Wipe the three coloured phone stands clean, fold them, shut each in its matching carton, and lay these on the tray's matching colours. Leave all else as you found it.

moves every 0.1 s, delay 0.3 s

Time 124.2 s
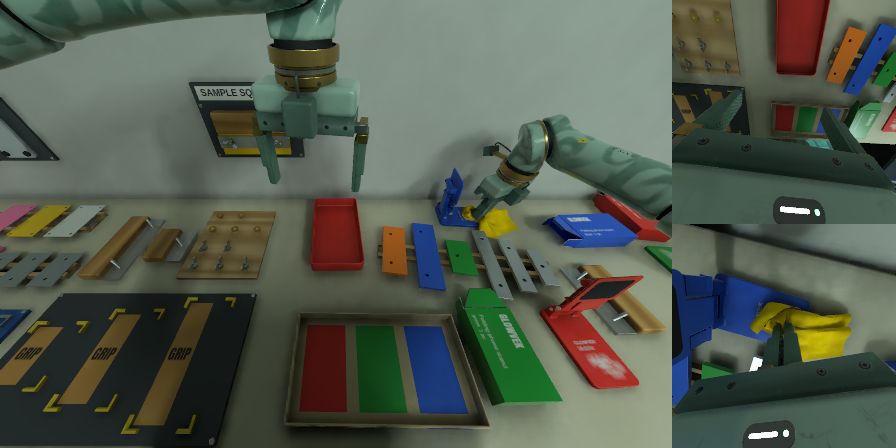C546 R593600360492599510591503542003e614546283 L492550319500600500599500485110e425503294

R484505508
R484505495
R487505483
R493505474
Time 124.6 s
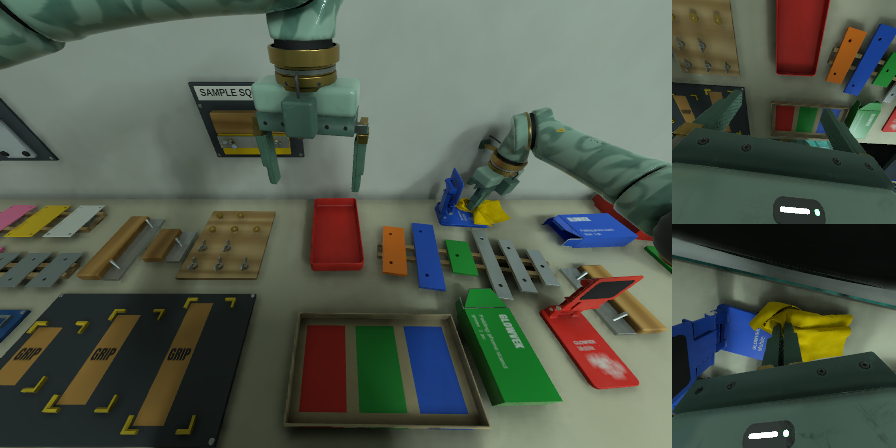C546 R591600368492599510591503542004e604546290 L492550319500600499599500485110e425503293

R499505471
R507505477
R514505487
R519505499
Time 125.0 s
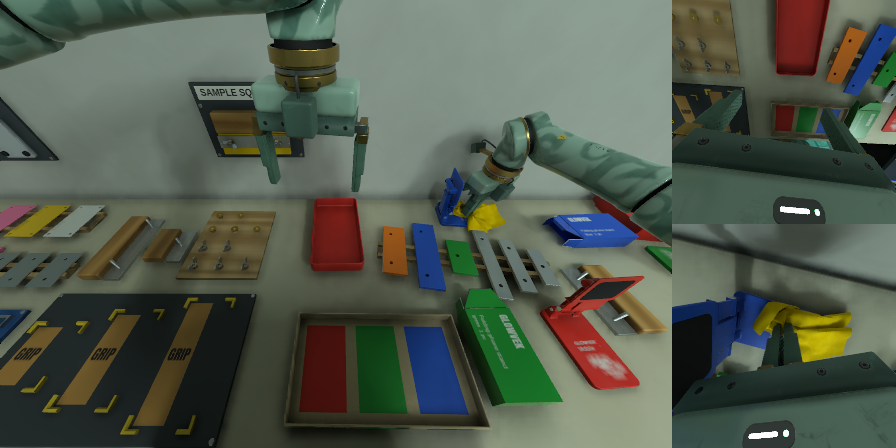C546 R586600361493599511591502542003e610546286 L492550319500600499599500485110e425503293

R520505510
R515505521
R506505527
R495505525
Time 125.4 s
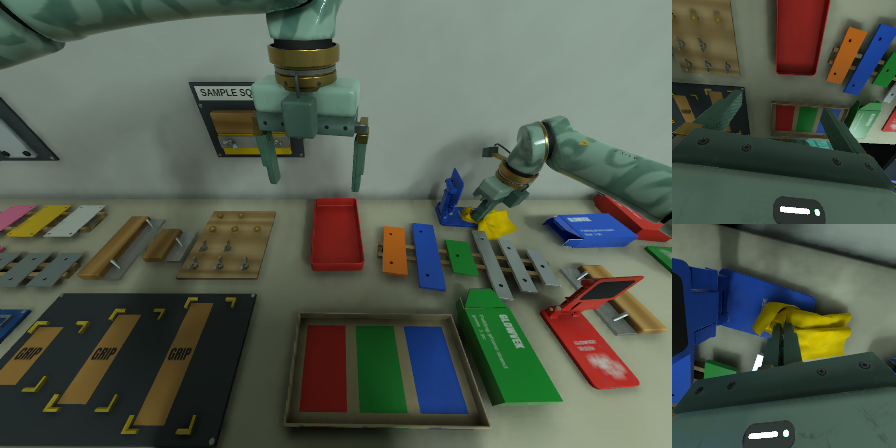C546 R592600358492599511591503542003e615547282 L492550319500600499599500485110e425503294

R486505517
R482505505
R483505493
R488505480
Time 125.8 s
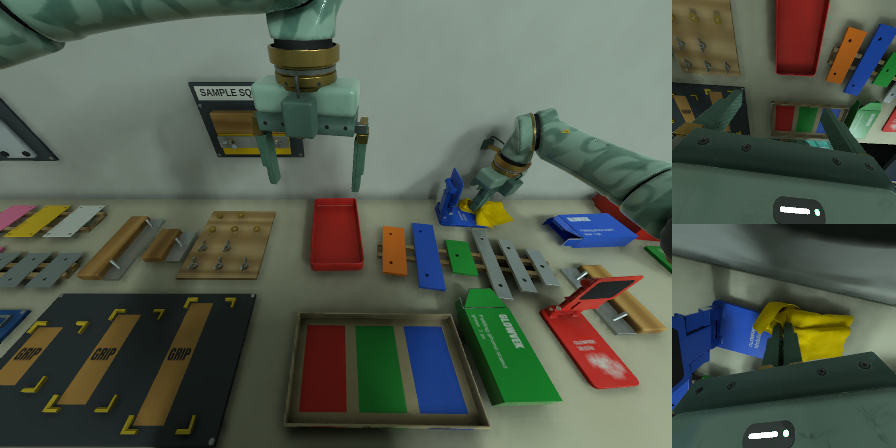C546 R592600367492599510591503542003e606546289 L492550319500600499599500485110e425503293

R494505472
R502505472
R509505477
R517505488
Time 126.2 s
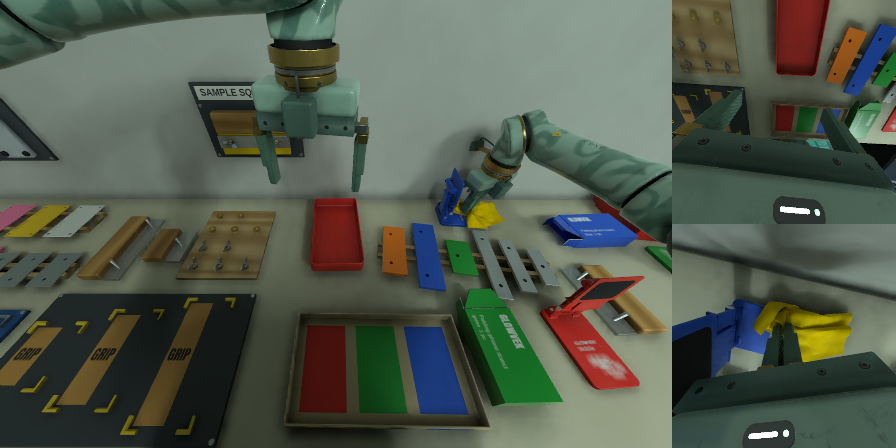C546 R586600363493599511591502542004e607546288 L492550319500600499599500485110e425503293

R521505499
R519505513
R513505524
R502505528
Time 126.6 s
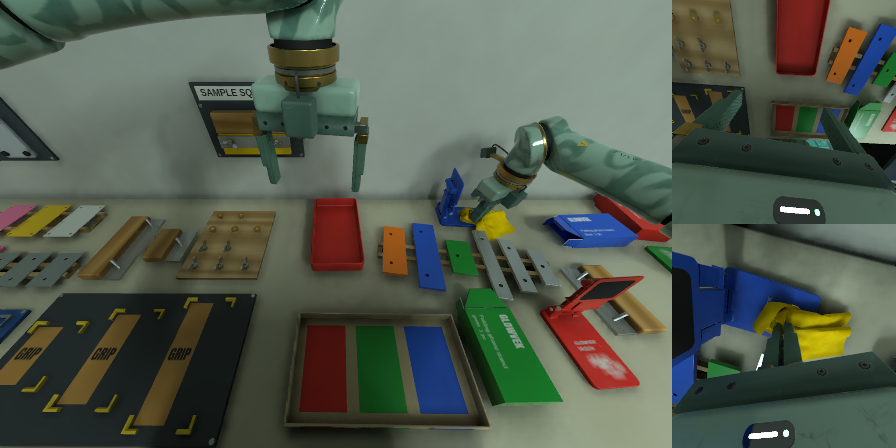C546 R591600356492599511591502542003e616547281 L492550319500600499599500485110e425503294

R493505526
R486505516
R482505504
R484505489
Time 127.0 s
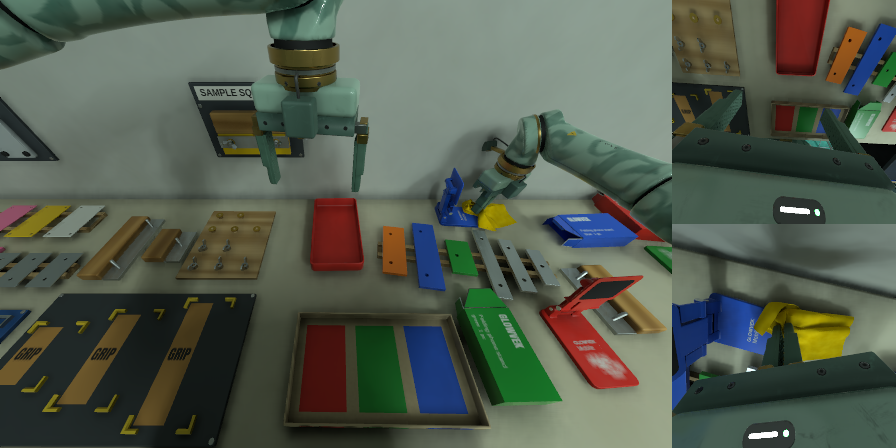C546 R594600365491599510591504542003e608546288 L492550319500600500599500485110e425503294

R488505479
R494505482
hold
hold
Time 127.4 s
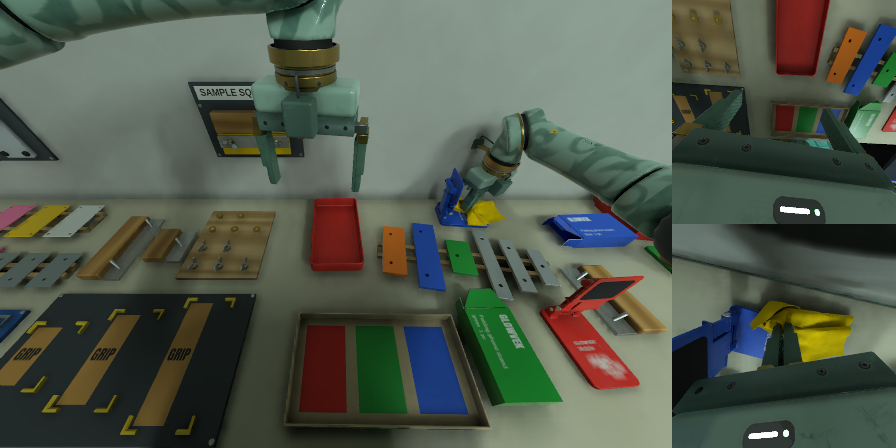C546 R587600366493599511591502542004e605546290 L492550319500600499599500485110e425503293

hold
R500485499
R500464499
R500445500
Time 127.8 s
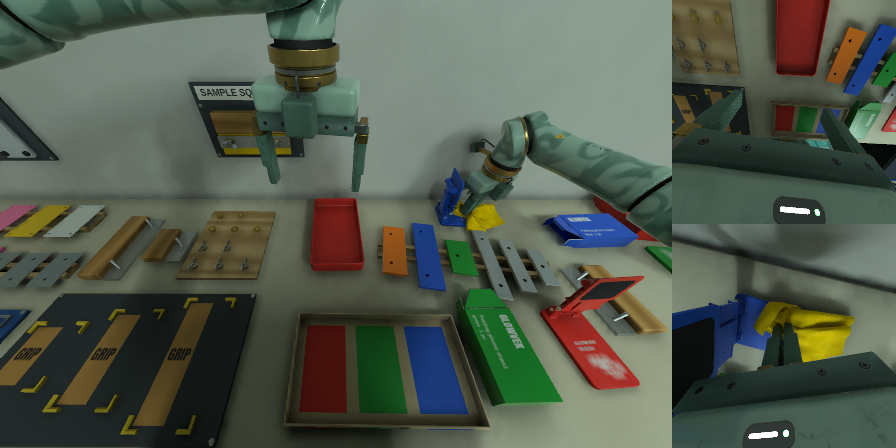C546 R586600363492599511591502542004e609547287 L492550319500600499599500485110e425503293

R500436500
R500434500
R500436500
R500443500
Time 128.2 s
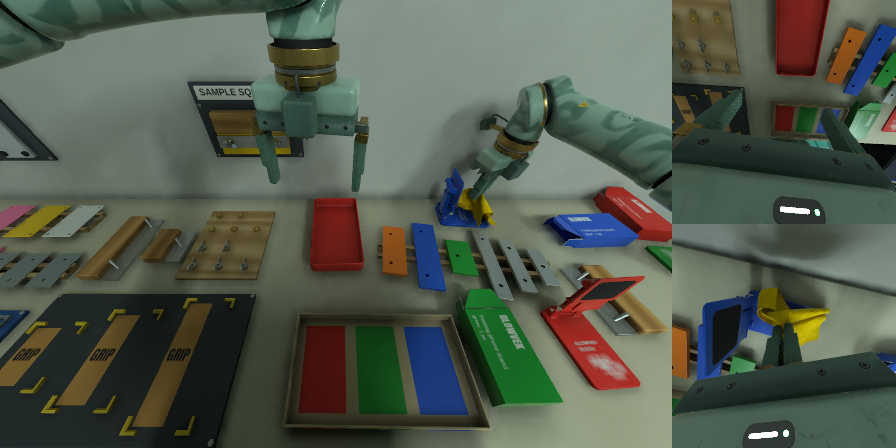C546 R586583362492599510591503542003e609540287 L492550319500600499599500485110e425503293

R500454500
R500475500
R500492500
hold
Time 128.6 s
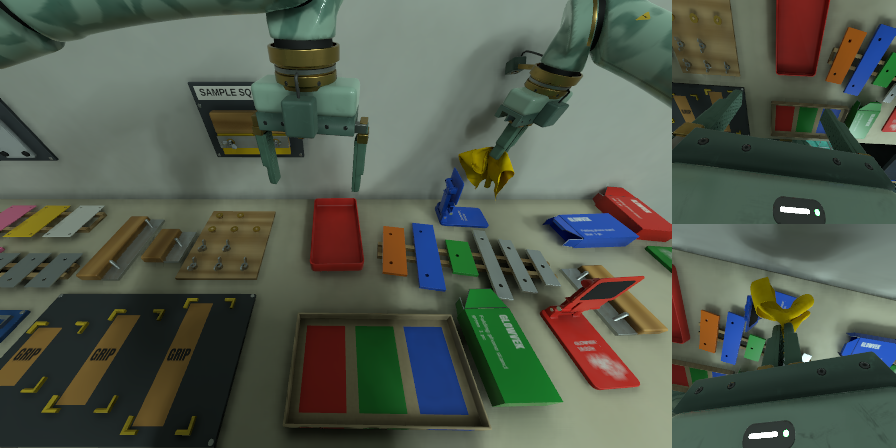C546 R586557362492599510590503543003e604525288 L492550319500600499599500485110e425503293

R500500499
hold
hold
hold
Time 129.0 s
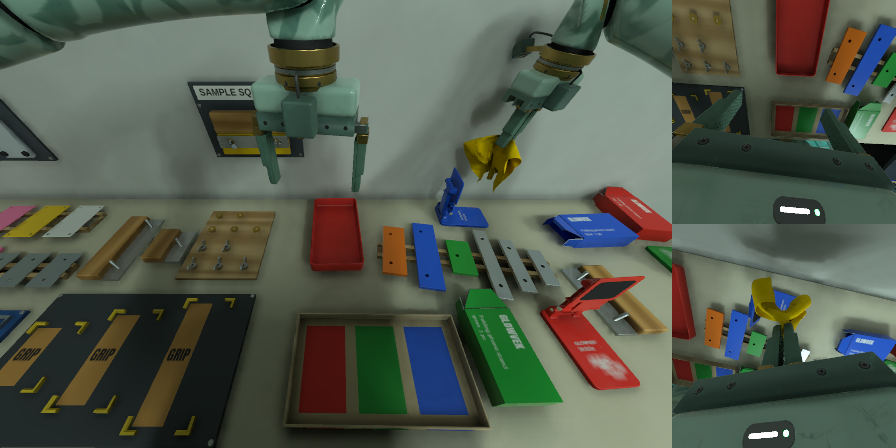C546 R586553362492599510590503543003e602521289 L492550319500600499599500485110e425503293

hold
hold
hold
hold
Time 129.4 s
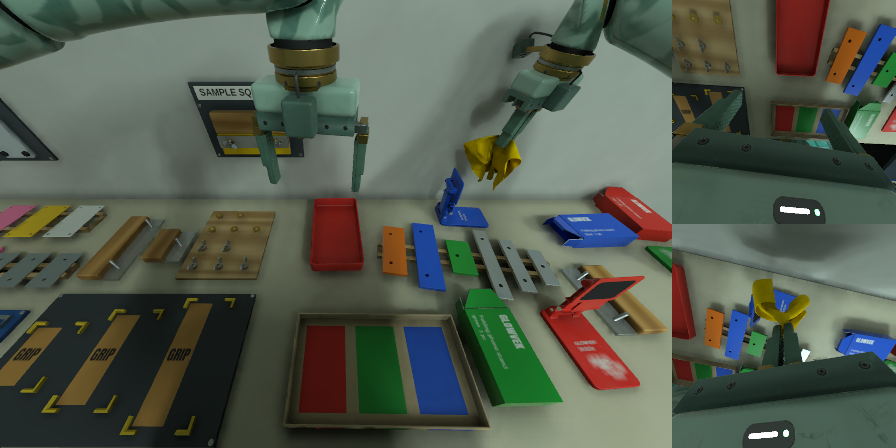C546 R586553362492599510590503543003e602521289 L492550319500600499599500485110e425503293

hold
hold
hold
hold
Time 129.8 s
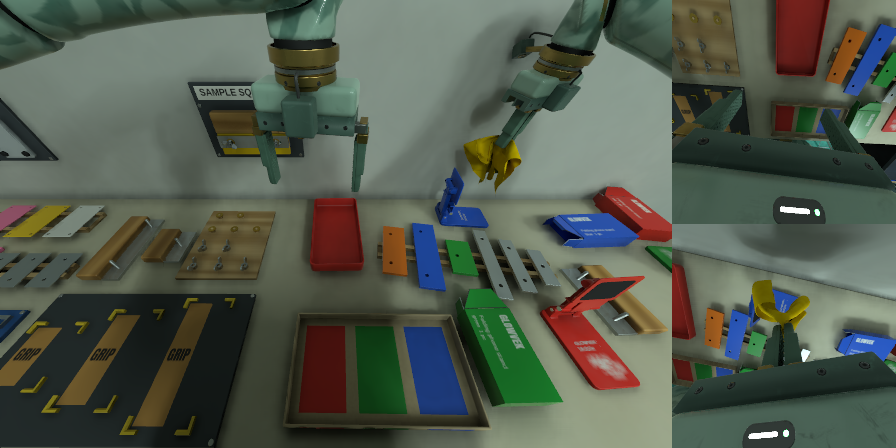C546 R586553362492599510590503543003e602521289 L492550319500600499599500485110e425503293

hold
hold
hold
hold
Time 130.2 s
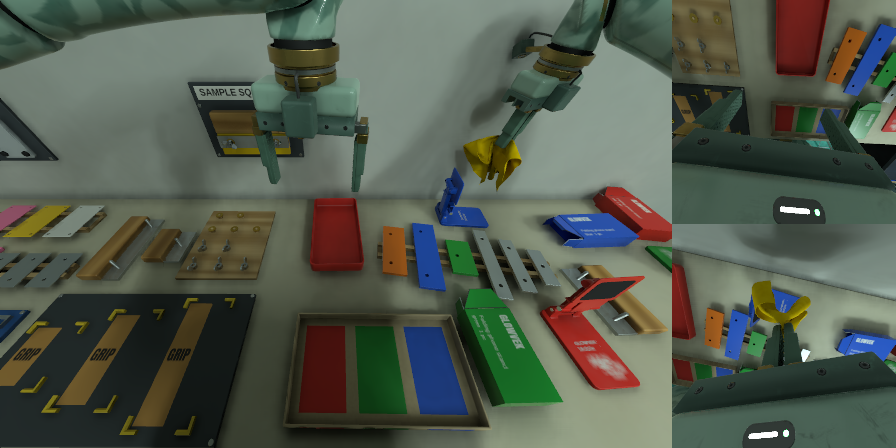C546 R586553362492599510590503543003e602521289 L492550319500600499599500485110e425503293

hold
B500496498
B501485492
B502471484
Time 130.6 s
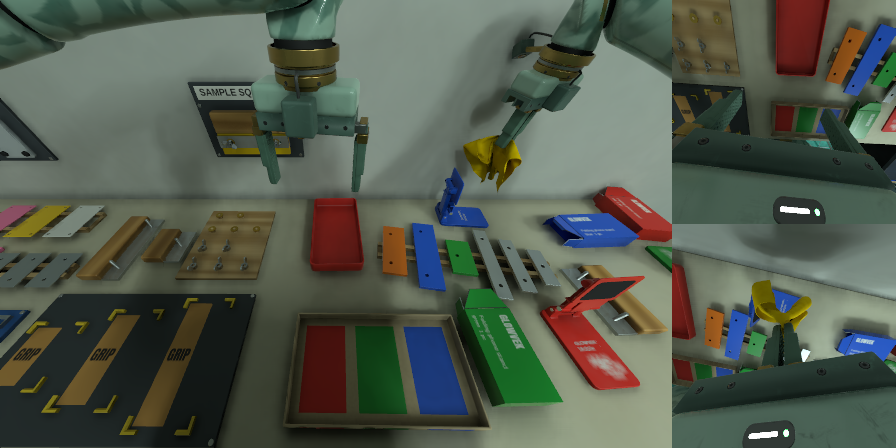C546 R586553362492599510590503543003e602521289 L492550319500600499599500485110e425503293

B502459477
B501451472
B501448471
B502450472
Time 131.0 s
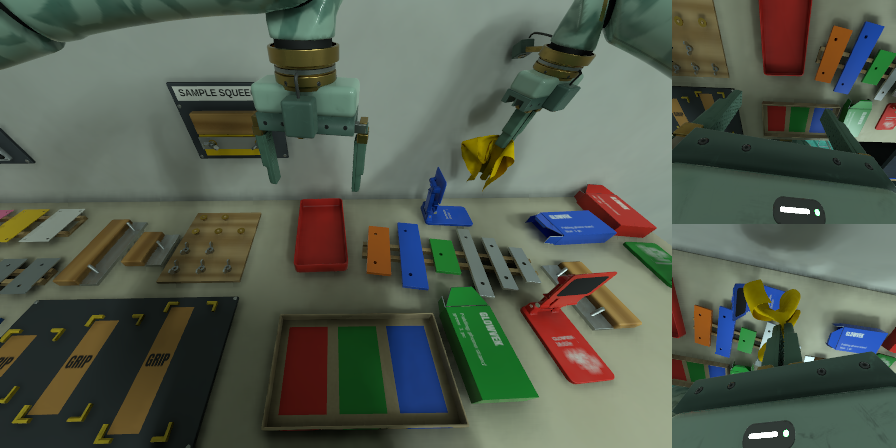C546 R586553362492599510590503543003e599521290 L492550319500600499599500485110e423503292

B502456476
B502467481
B501480489
B501491495
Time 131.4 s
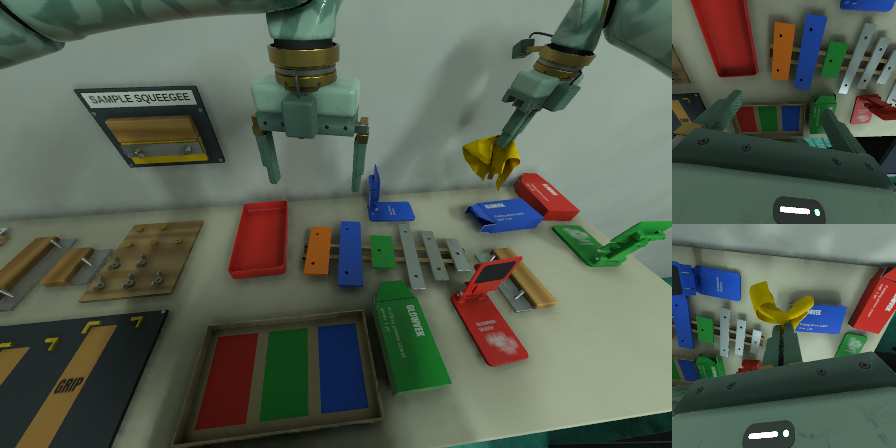C546 R586553362492599510590503543003e598521290 L492550319500600499599500485110e421503292

B502488493
B505474485
B507459477
B509449472
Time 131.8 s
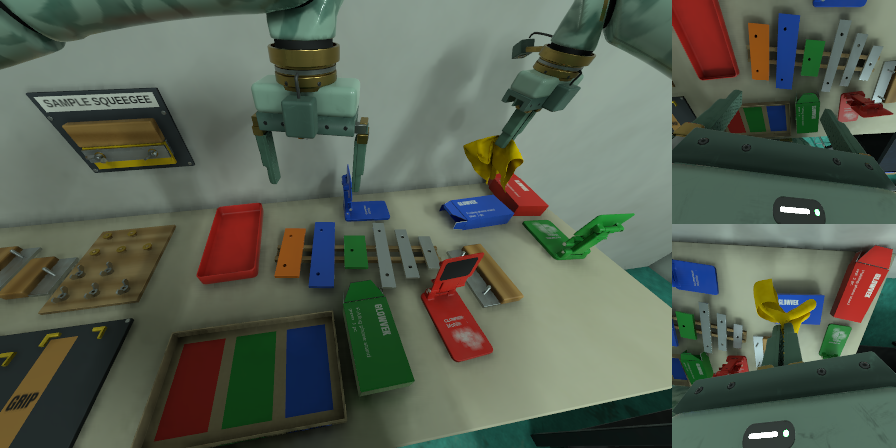C546 R586553362492599510590503543003e602521289 L492550319500600499599500485110e425503293

B510446470
B510448471
B508455475
B506466481
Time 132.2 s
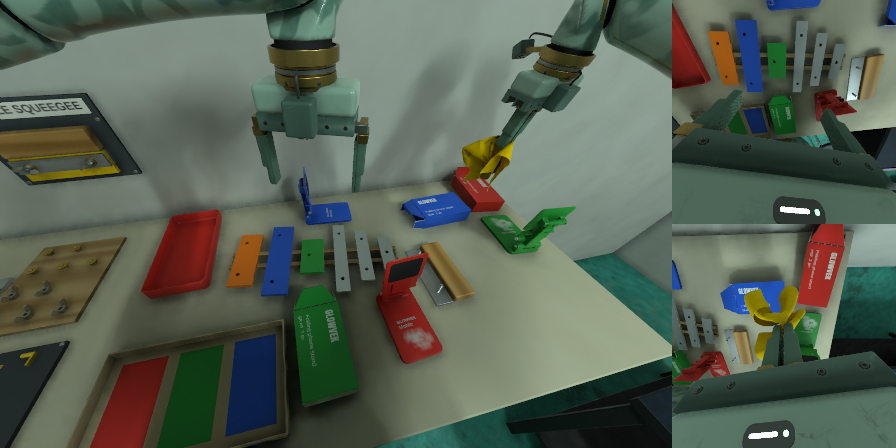C546 R586553362492599510590503543003e597521289 L492550319500600499599500485110e421503292

B503481489
hold
hold
hold
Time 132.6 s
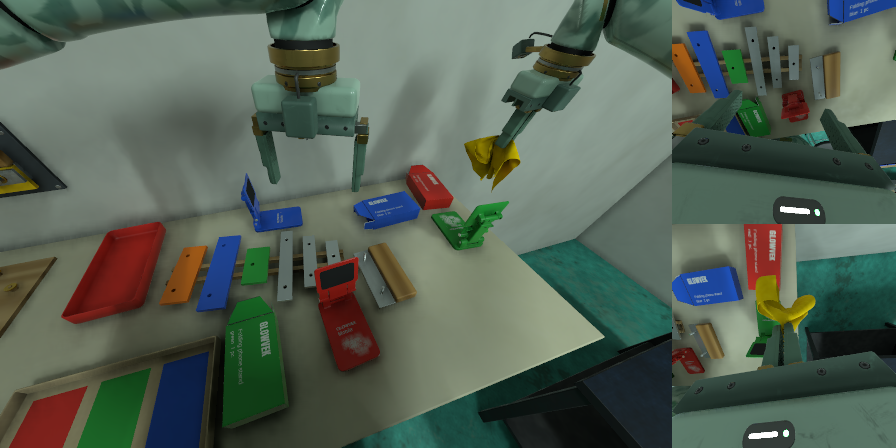C546 R585554362491599510590504543003e599521289 L492550319499600499599501485110e423503292

hold
hold
hold
hold
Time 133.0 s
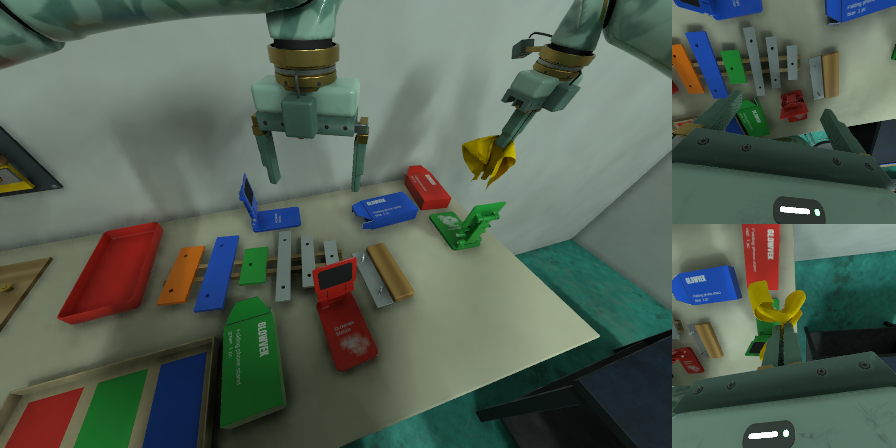C546 R586553362492599510590503543003e602521289 L492550319500600499599500485110e425503293

hold
hold
hold
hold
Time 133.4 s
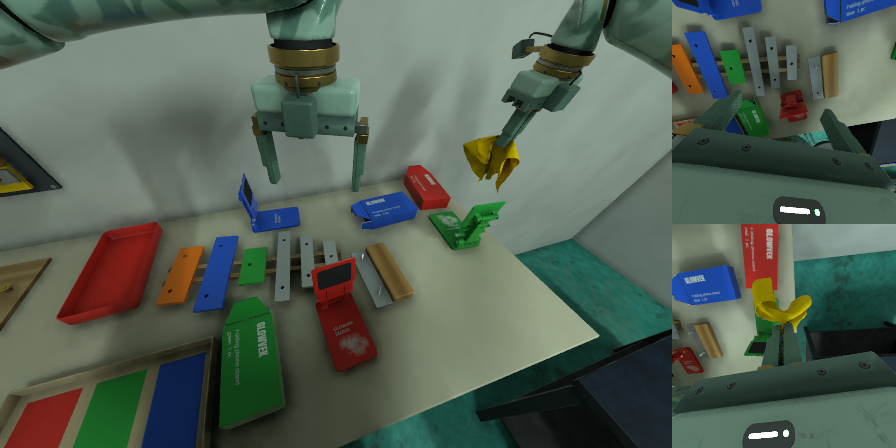C546 R586553362492599510590503543003e602521289 L492550319500600499599500485110e425503293

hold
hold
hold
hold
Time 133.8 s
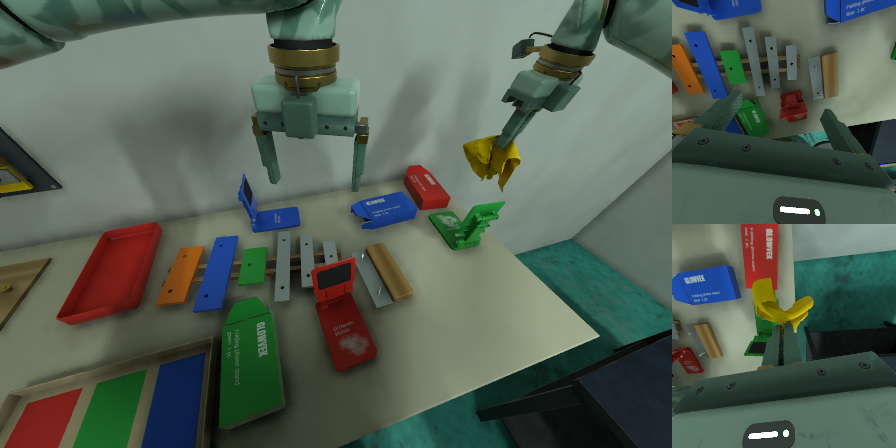C546 R586553362492599510590503543003e602521289 L492550319500600499599500485110e425503293

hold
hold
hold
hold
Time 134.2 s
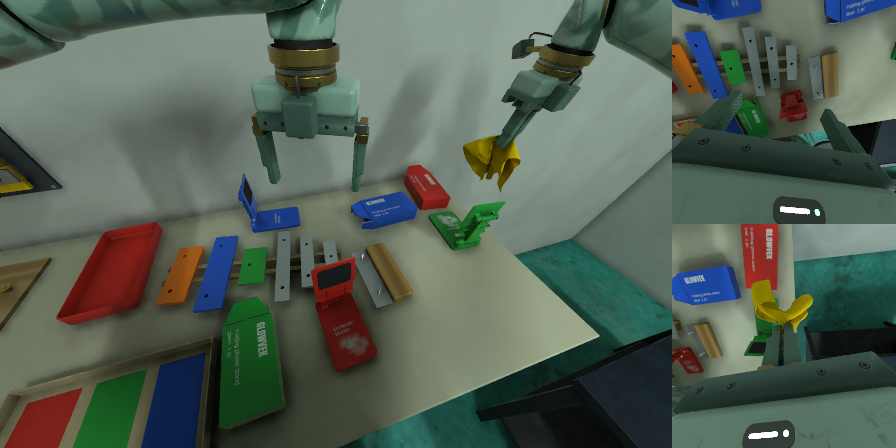C546 R586553362492599510590503543003e602521289 L492550319500600499599500485110e425503293

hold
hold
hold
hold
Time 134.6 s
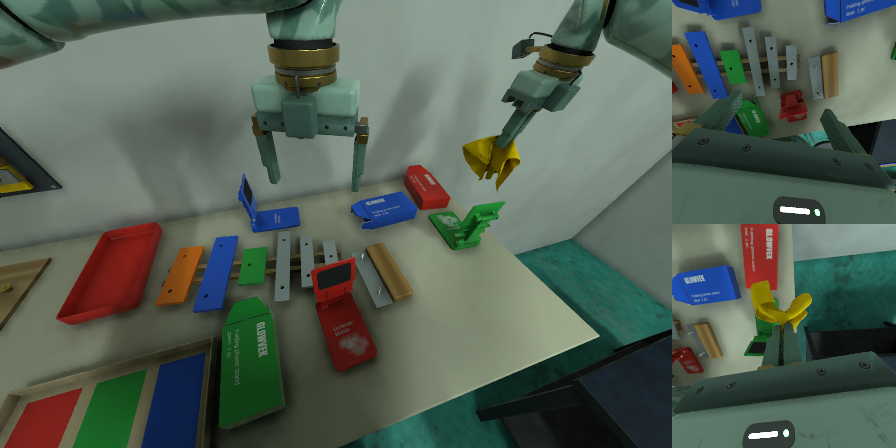C546 R586553362492599510590503543003e602521289 L492550319500600499599500485110e425503293

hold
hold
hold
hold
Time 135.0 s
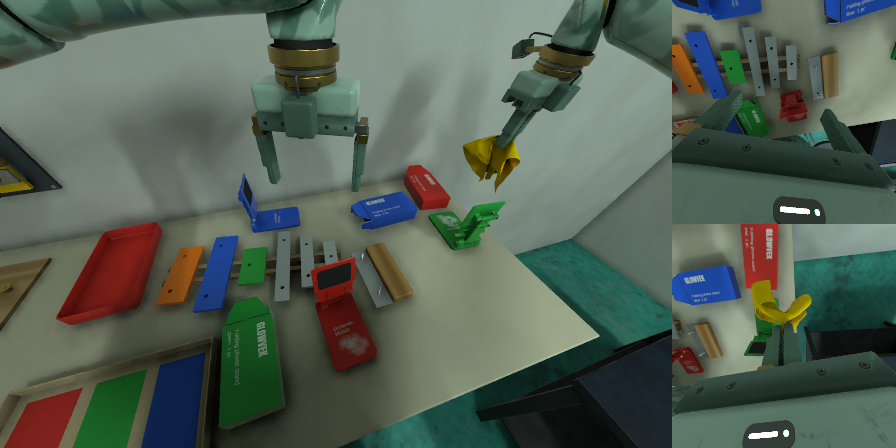C546 R586553362492599510590503543003e602521289 L492550319500600499599500485110e425503293

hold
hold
R494499492500484500500
R487499484499467500500
R483499478499457499500
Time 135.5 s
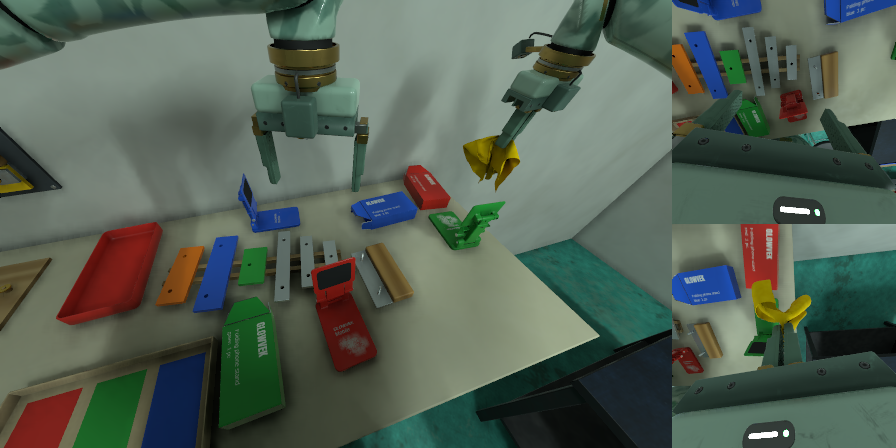C546 R586553362492599510590503543003e602521289 L492550319500600499599500485110e425503293

R481500475499452499500
R481500474499449499500
R481499475499448500500
R481499475499448500500
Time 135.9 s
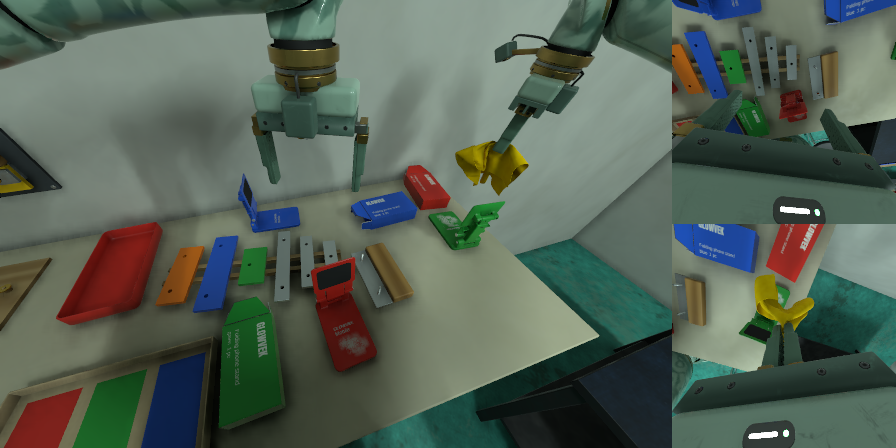C546 R581553357489599506566503575003e605520287 L492550319500600499599500485110e425503293

R482499475500448499500
R482499475500448499500
R482499475500449500500
R482499476500449500500
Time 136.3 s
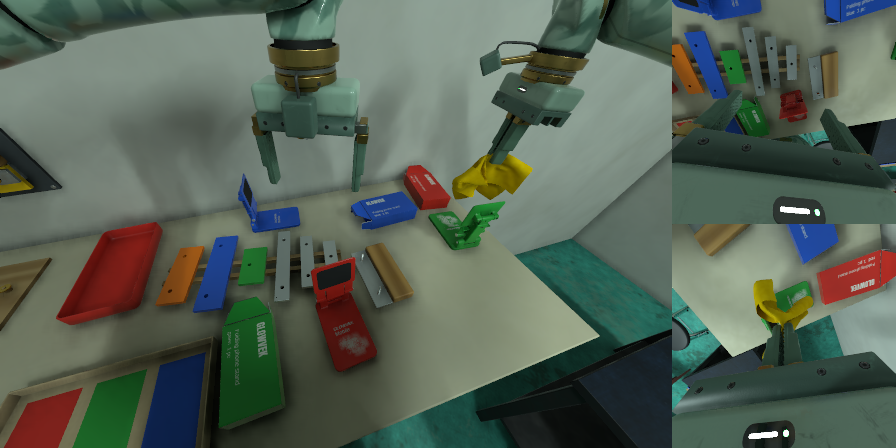C546 R572553344491599496484502599003e607517284 L492550319500600499599500485110e425503293

R482499476500448500500
R482498476500448500500
R482499476500449500500
R482499476501449500500
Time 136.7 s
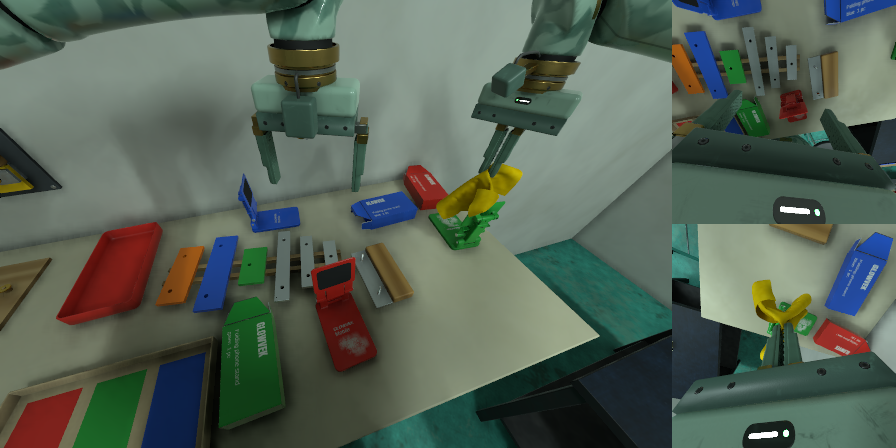C546 R564554334497600492420502559003e608514281 L492550319500600499599500485110e425503293

R481499476501448501500
R481498477500448501500
R481499477500449501500
R481499477500449502500
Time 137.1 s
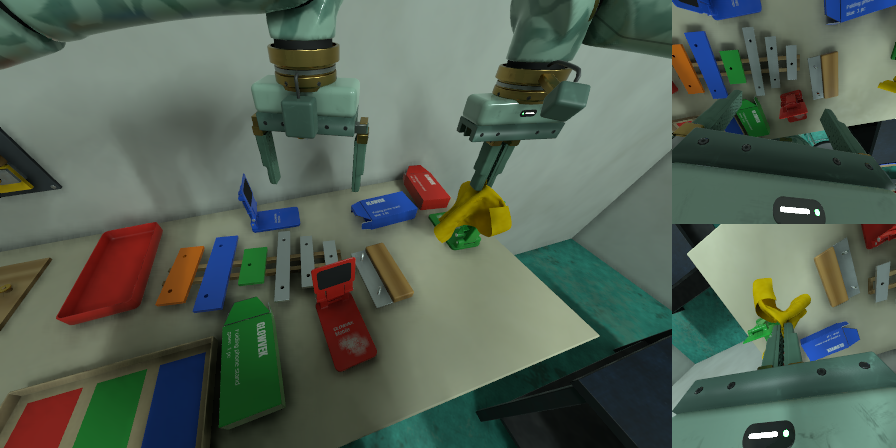C546 R558554325503600493400503495003e608511280 L492550319500600499599500485110e425503293

R481499477500449502500
R481499477500448501500
R480500477500448501500
R480501477499449501500
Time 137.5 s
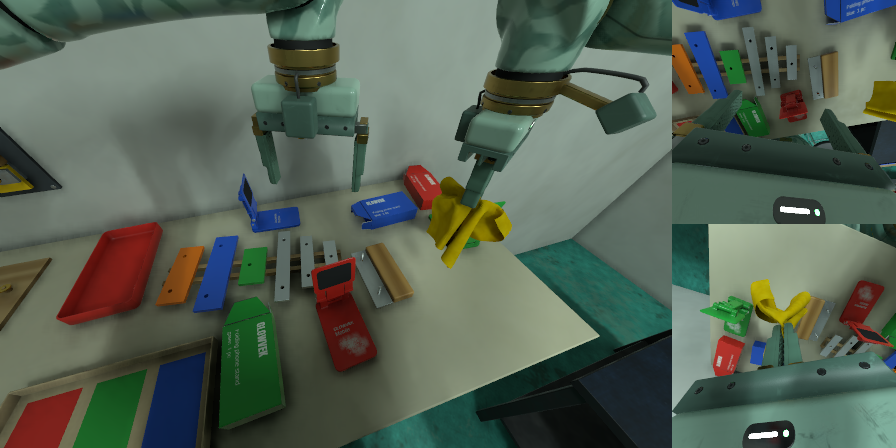C546 R550553315506600498433502426003e608508279 L492550319500600499599500485110e425503293

R481503476499449502500
R481507477499449502500
R482510478499448501500
R484515480499448501500
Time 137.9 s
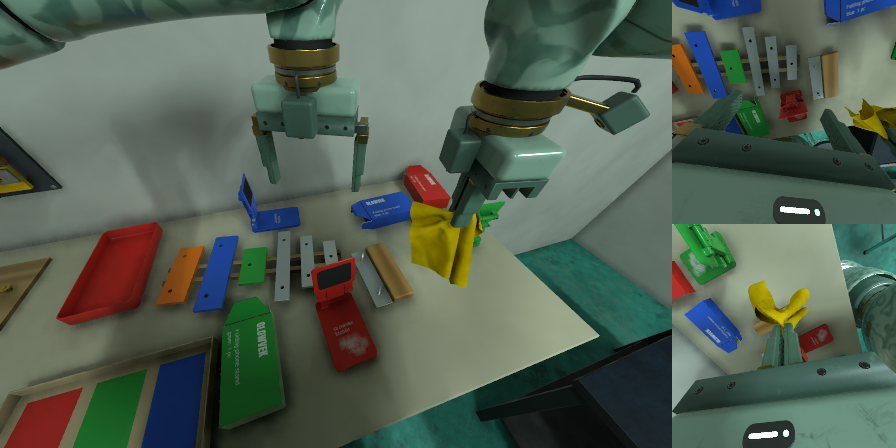C546 R541554304505600502514502401003e606506279 L492550319500600499599500485110e425503293

R486519482498449501500
R489523485498449501500
R491526489499449501500
R494528492499449500500
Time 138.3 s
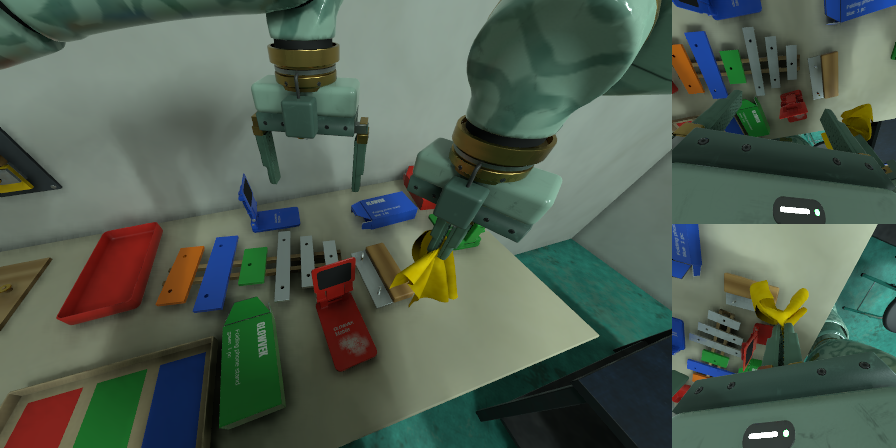C546 R533560295501600503580501440003e604507281 L492550319500600499599500485110e425503293

R497528495499448500500e496508506
R499529497499448500500
R500529498500450500500
R500529498500459500500
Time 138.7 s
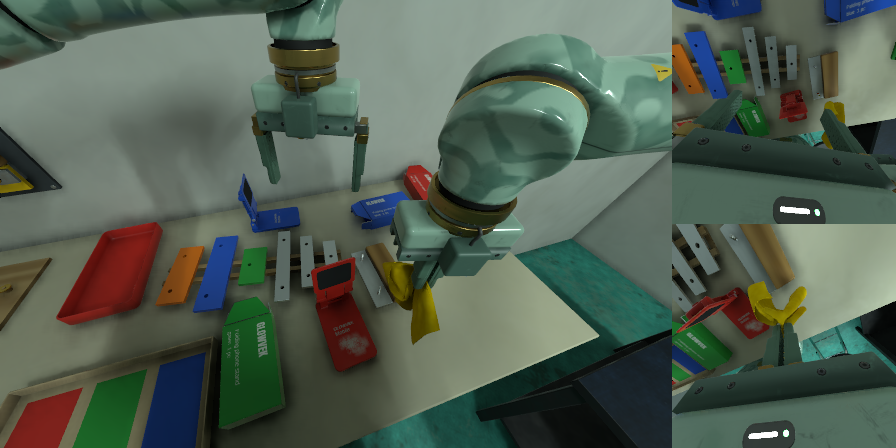C546 R530572290500600501599500513003e602512285 L492550319500600499599500485110e425503293

R500526499500471500500
R500516499500484500500
R500505499
hold
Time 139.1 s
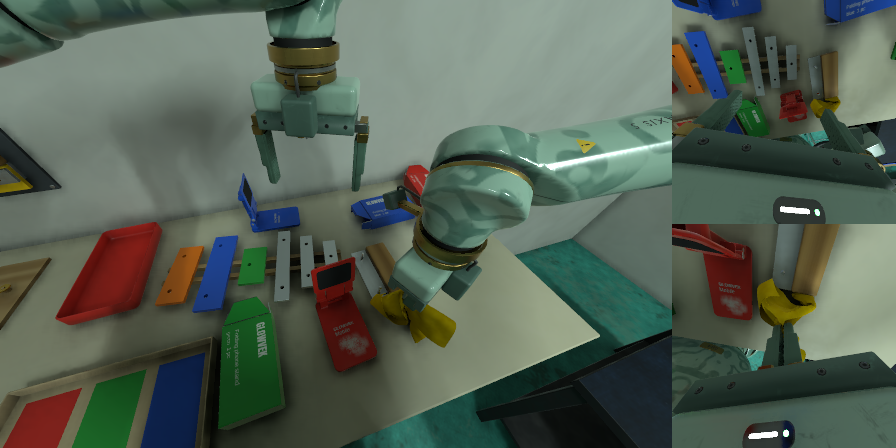C546 R530584290500600500570500572003e601516288 L492550319500600499599500485110e425503293

hold
hold
hold
hold
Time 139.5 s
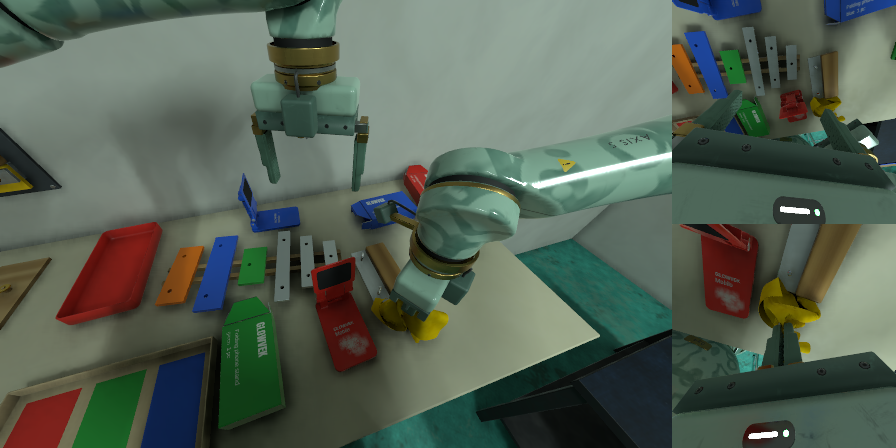C546 R530587290500600500563500578003e601518289 L492550319500600499599500485110e425503293

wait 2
R489502495
R478504489
R468506485
R463507483
R464509483500501500500
R468512485
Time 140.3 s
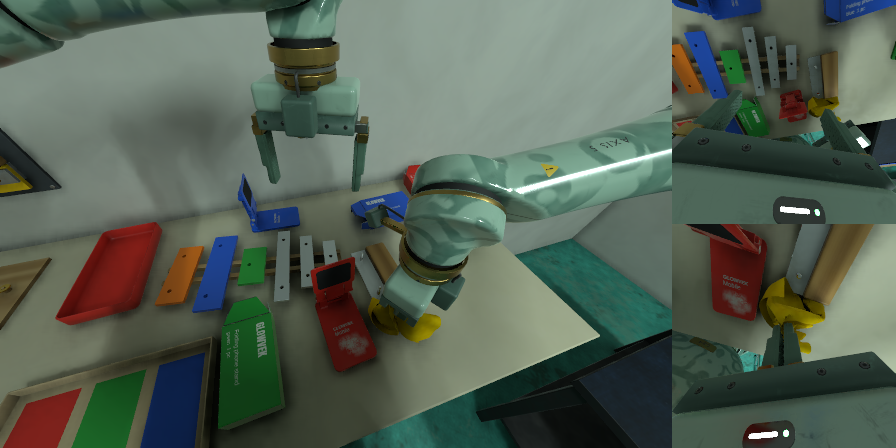C546 R525588288500600500563500578003e596518292 L492550319500600499599500485110e425503293

R478517489
R489520494
R496521497
R500519499
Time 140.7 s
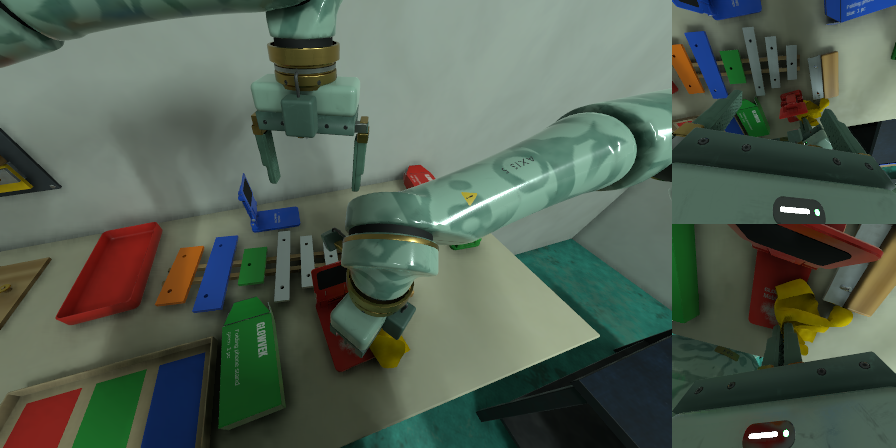C546 R510592281501600500564499577003e578521299 L492550319500600499599500485110e425503293

R504511501
R507504502
R507504505
R505504508
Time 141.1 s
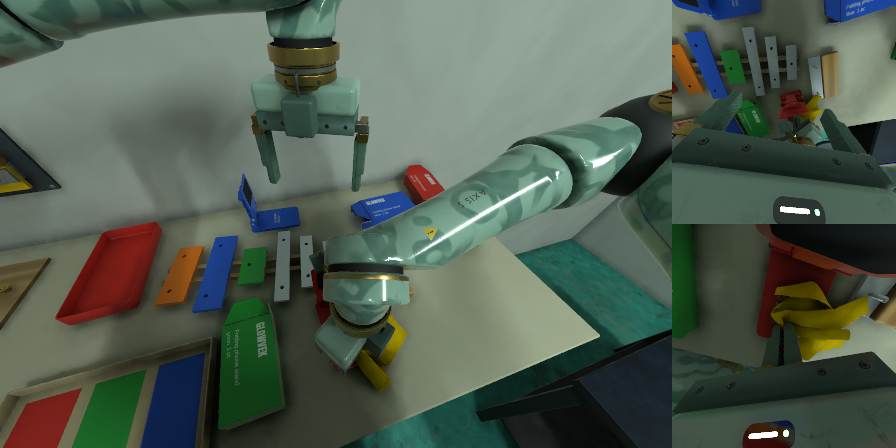C546 R507601280500600500564500577003e573526301 L492550319500600499599500485110e425503293

R499504509
R493505507
R489505502
R487504497
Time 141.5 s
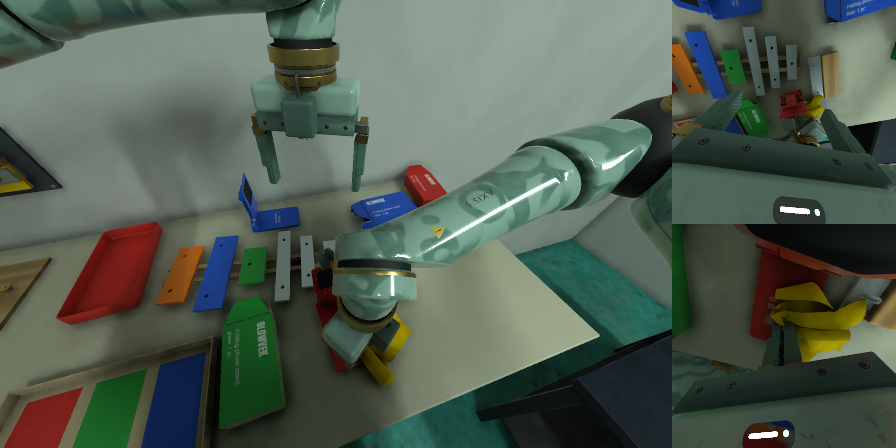C546 R509601281500600500564500577003e576526301 L492550319500600499599500485110e425503293

R489504492
R493504488
hold
R500504496
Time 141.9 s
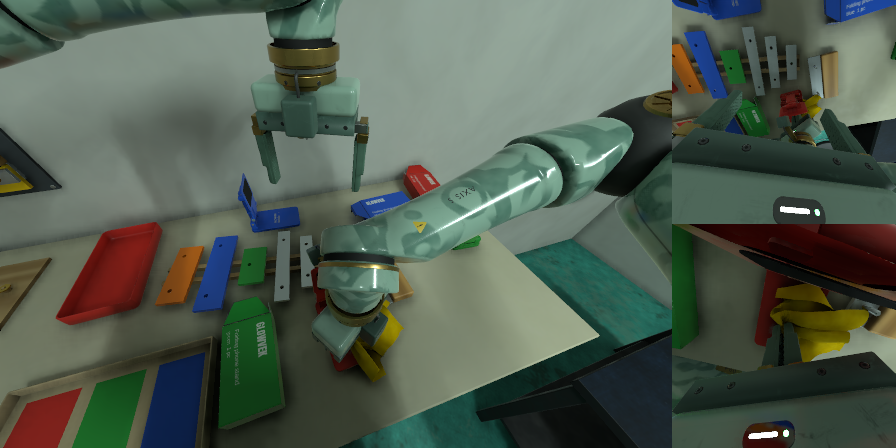C546 R506601283500600500564499577003e572526302 L492550319500600499599500485110e425503293

hold
hold
hold
R505505493
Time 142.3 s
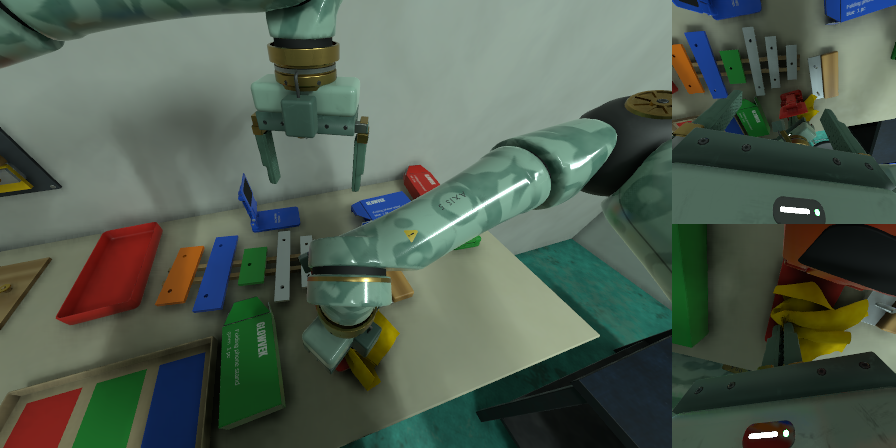C546 R503601280500600501564499577003e569526302 L492550319500600499599500485110e425503293

R510505490
R516505494
R520505501
R518505509
R513505514
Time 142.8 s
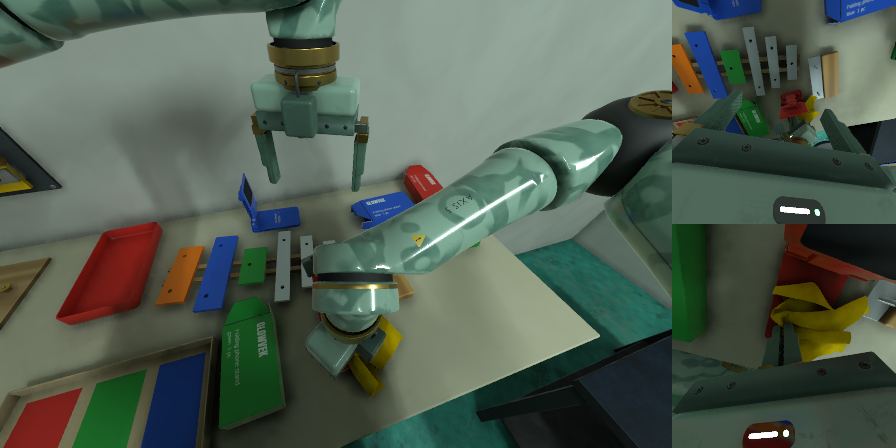C546 R505601278500600501564499577003e570526302 L492550319500600499599500485110e425503293

R504505516
R495505515
R486505509
R479506501
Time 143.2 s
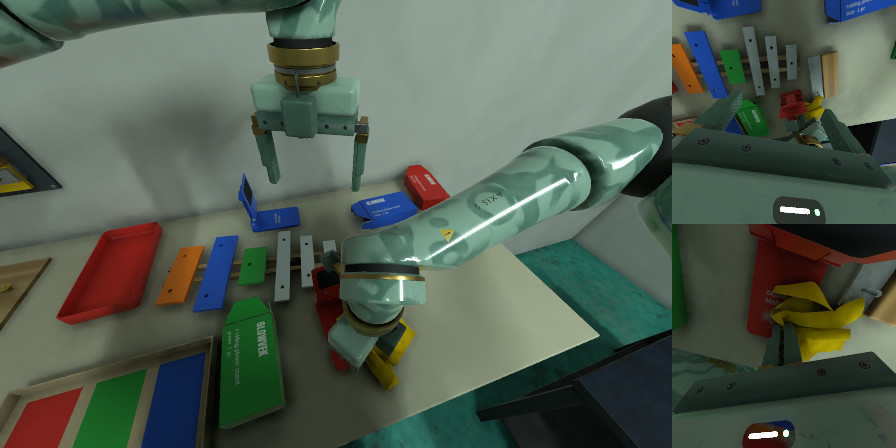C546 R511601281499600501564500577003e578526300 L492550319500600499599500485110e425503293

R479505491
R484505484
R494505481
R504505481
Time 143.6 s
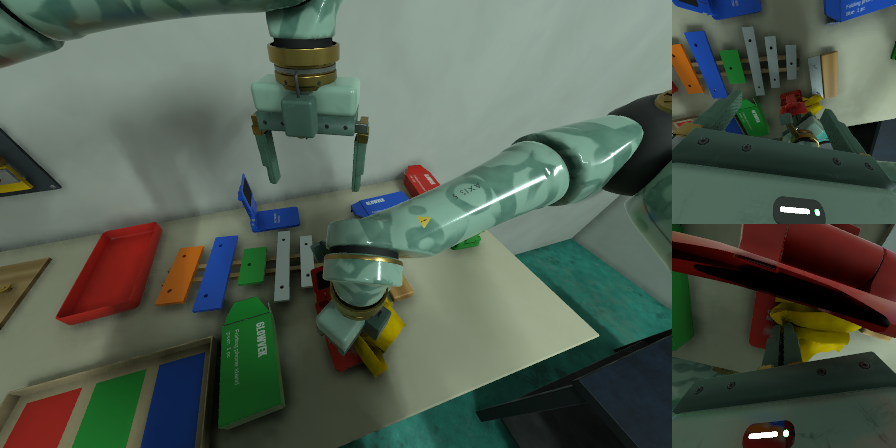C546 R506601285500600500564500577003e573526301 L492550319500600499599500485110e425503293

R516505487
R524505495
R526505505
R523505513
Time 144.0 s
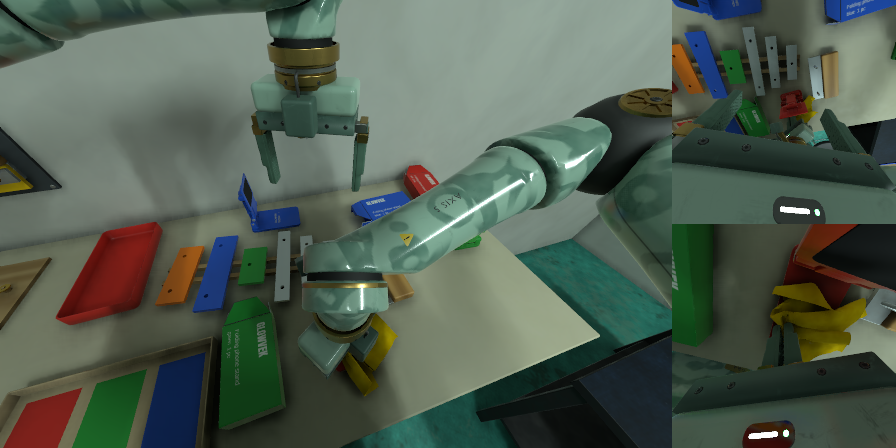C546 R503601278500600501564499577003e568526302 L492550319500600499599500485110e425503293

R513505518
R502505520
R489505516
R479505509
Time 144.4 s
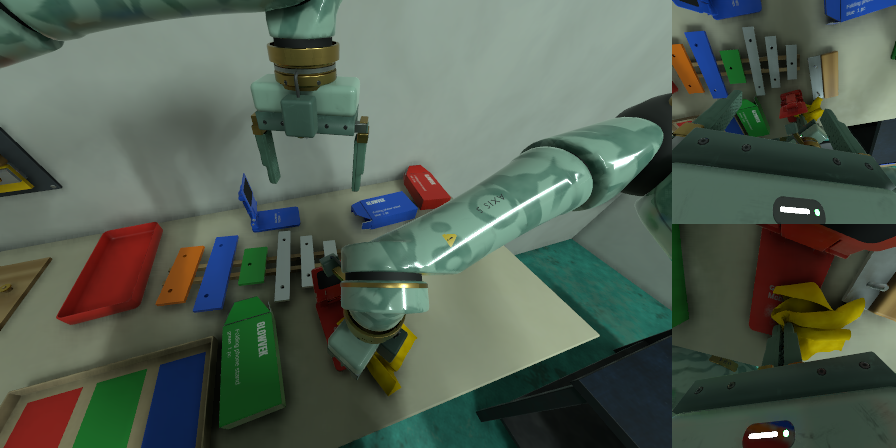C546 R512601280499600501564500577003e578525300 L492550319500600499599500485110e425503293

R474506499
R475506489
R484505481
R496505478e490509502
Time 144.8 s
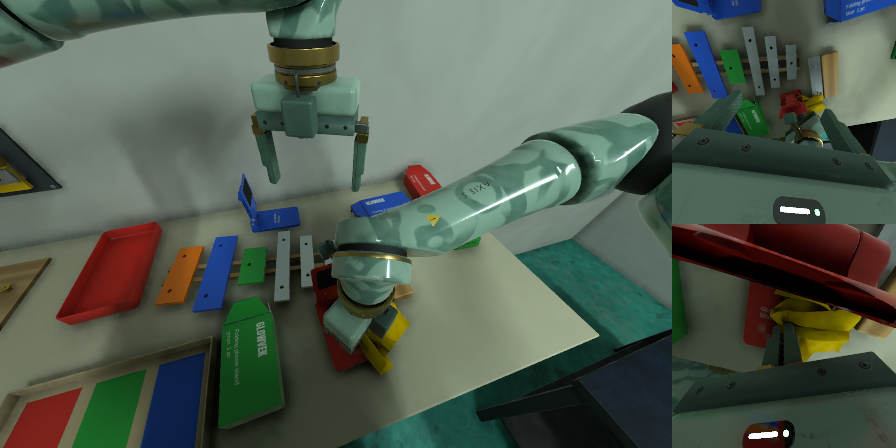C546 R508601285500600500564500577003e575525301 L492550319500600499599500485110e425503293

R510505480
R520505485
R527505496
R529505507
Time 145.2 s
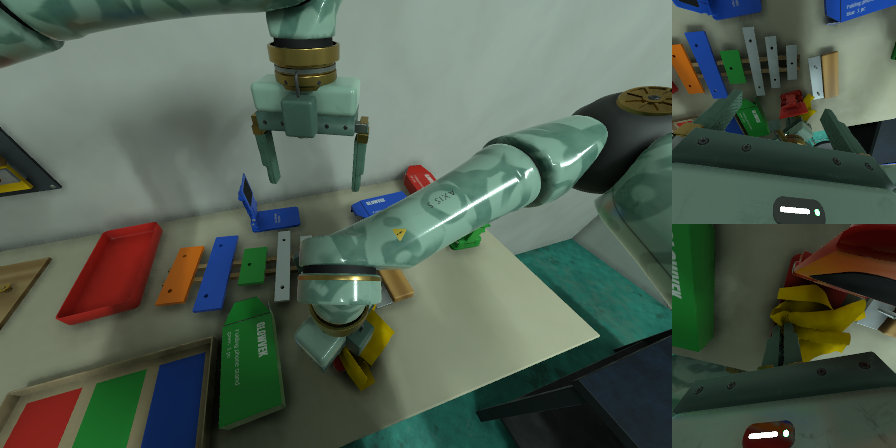C546 R501601279500600501564499577003e567526302 L492550319500600499599500485110e425503293

R522505517
R511505522
R497505521
R486505517
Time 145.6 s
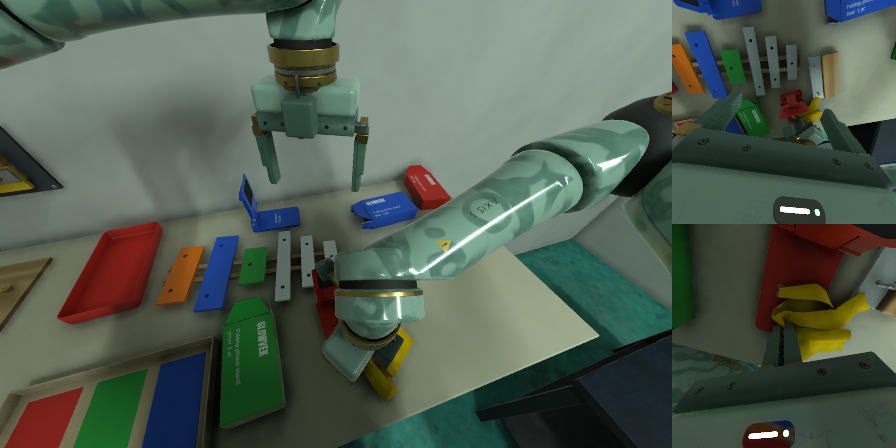C546 R511601278499600501564500577003e576526301 L492550319500600499599500485110e425503293

R477506507
R472506496
R477505485
R486505478
